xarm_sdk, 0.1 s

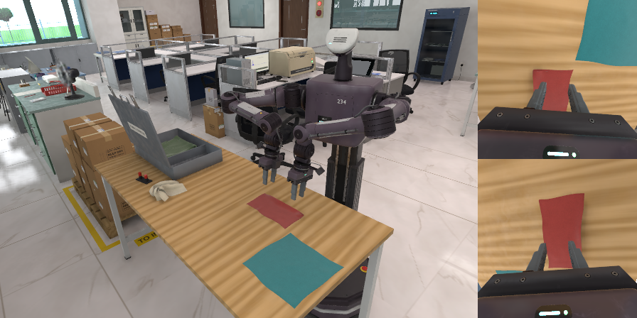R 328 -207 942, 14 -4 -99, -96 22 -14, 40. L 367 -40 941, 13 -4 -99, 96 -23 13, 40. Base. Camera 1374 455 1674, -70 -56 -44, -60 80 -5
right.set_servo_cartesian([327.7, -207.0, 942.3, -171.7, -0.3, -103.1])
right.set_gripper_position(310)
left.set_servo_cartesian([366.5, -39.9, 940.5, 172.3, 0.3, 76.7])
left.set_gripper_position(312)
base.move(0.0, 0.0, 0.0)

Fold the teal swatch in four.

right.set_servo_cartesian([336.3, -198.8, 941.6, -172.3, -0.1, -103.1])
left.set_servo_cartesian([374.9, -31.6, 941.0, 172.3, 0.3, 76.7])
base.move(0.0, -0.1, 0.0)
